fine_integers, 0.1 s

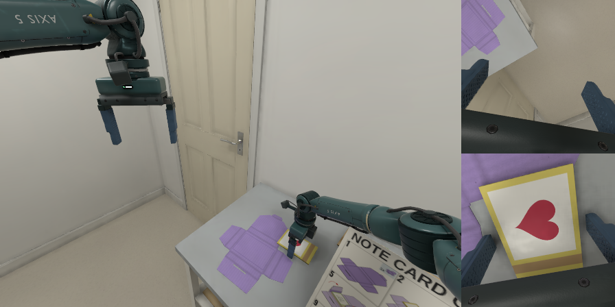R 574 -286 12, 1 1 -100, 69 -72 0, 106. L 502 157 482, 0 0 -100, 0 100 0, 110. Base. Camera 121 -5 629, 89 -5 -45, -6 -100 0
57361,-28576,1219,-29064,-11744,-246,10604,50203,15670,48203,2,31409,3,11000,0,0,0

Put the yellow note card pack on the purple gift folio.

57284,-28583,1118,-29082,-11759,-245,8192,50216,15661,48214,3,31408,6,11000,-3,2,3
